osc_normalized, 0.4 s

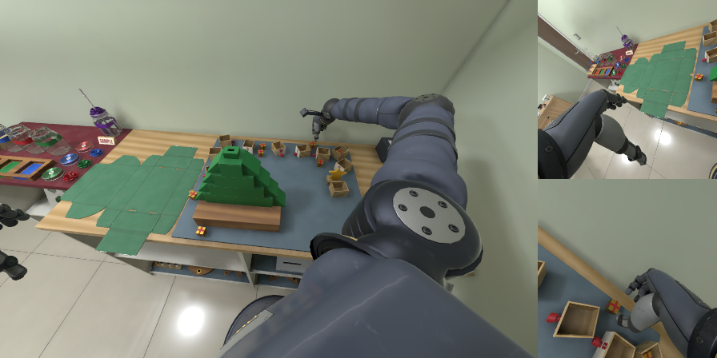R 500 -704 84, 0 0 -100, 73 -68 0, 24, tips 15 19 124, 15 74 125, 6 43 74, -10 40 66, -22 39 60. L 460 180 332, 0 0 -100, -100 0 0, 96, tips 15 12 123, 21 -106 124, 4 -106 125, -13 -107 122, -28 -104 102. Base. Head -42 50. Camera 108 -52 618, 48 -43 -77, -67 -74 0

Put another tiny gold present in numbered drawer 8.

[-0.001, -0.004, -0.090, 0.000, 0.000, 0.000, 0.48, 0.000, 0.000, 0.000, 0.000, 0.000, 0.000, 0.000, 0.000, 0.000, 0.000, 0.000, 0.000, 0.000, 0.000, 0.000, 0.000, 0.000, 0.000, 0.000, 0.000, 0.000, -1.00, 0.000, 0.000, 0.000, 0.000, 0.000, 0.000, 0.000, 0.000, 0.000, 0.000, 0.000, 0.000, 0.000, 0.000, 0.000, 0.000, 0.000, 0.000, 0.000, 0.000]
